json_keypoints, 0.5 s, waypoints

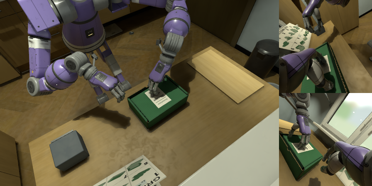R 499 -82 153, 31 15 -94, 85 40 34, 15, tips 15 31 125, 22 62 126, 4 62 125, -12 62 122. L 514 119 92, -1 11 -99, -19 98 11, 68, tips 15 -6 124, 21 -88 126, 4 -89 125, -12 -88 122. Base. Camera 927 -206 722, -54 28 -79, 57 82 -9
{"right": {"points": [462.6, -99.9, 265.5, 484.2, -89.1, 146.7, 514.5, -74.9, 158.8], "thumb": [14.9, 31.4, 124.5], "index": [21.6, 61.8, 125.6], "middle": [3.7, 61.9, 124.9], "ring": [-12.1, 62.4, 121.8]}, "left": {"points": [515.4, 106.2, 211.2, 506.1, 162.3, 96.8, 522.7, 76.4, 87.1], "thumb": [14.9, -5.5, 124.2], "index": [20.7, -87.9, 125.7], "middle": [4.2, -89.2, 125.5], "ring": [-12.2, -88.4, 121.5]}, "base": [0.0, 0.0, 0.000]}

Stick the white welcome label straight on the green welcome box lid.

{"right": {"points": [463.2, -99.5, 264.9, 472.6, -94.5, 141.1, 527.2, -69.0, 162.9], "thumb": [14.9, 14.6, 124.5], "index": [21.4, 78.8, 125.6], "middle": [3.7, 78.8, 125.0], "ring": [-12.1, 77.5, 121.8]}, "left": {"points": [514.1, 117.0, 230.4, 503.4, 174.4, 116.9, 519.2, 89.6, 105.8], "thumb": [14.7, -5.8, 123.8], "index": [20.7, -87.8, 125.7], "middle": [5.2, -87.2, 126.5], "ring": [-12.3, -89.1, 121.6]}, "base": [0.0, -0.1, 0.000]}
